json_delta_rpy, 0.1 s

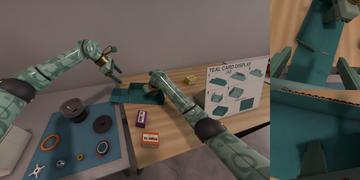R 647 -10 18, 31 20 -93, 51 -86 -1, 0. L 623 168 167, 21 -56 -80, -97 -25 -8, 85. Base. Head 9 43. Camera 191 13 476, 72 11 -68, 15 -99 0

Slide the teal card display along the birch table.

{"right": {"position": {"x": 6.0, "y": -12.0, "z": 0.0}}}
